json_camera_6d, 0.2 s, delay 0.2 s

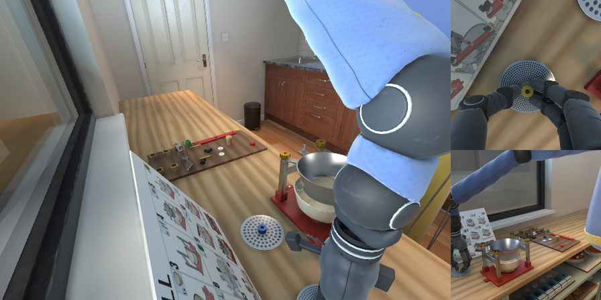R 179 276 365, 7 87 49, 54 -45 72, 14, tips 0 -19 176, 15 17 178, -15 17 178. Base. Camera 455, -6 -87 -49
{"arm": {"position": [0.179, 0.276, 0.365], "rotation": [-0.842, -0.217, 0.494, 0.535, -0.447, 0.717], "gripper": 0.014, "thumb": [0.000, -0.019, 0.176], "index": [0.015, 0.017, 0.178], "middle": [-0.015, 0.017, 0.178]}, "base": [0.000, 0.000, 0.000]}

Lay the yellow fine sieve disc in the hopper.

{"arm": {"position": [0.178, 0.271, 0.363], "rotation": [-0.842, -0.218, 0.494, 0.536, -0.447, 0.716], "gripper": 0.000, "thumb": [0.000, -0.001, 0.169], "index": [0.015, 0.003, 0.173], "middle": [-0.015, 0.003, 0.173]}, "base": [0.000, 0.000, 0.000]}
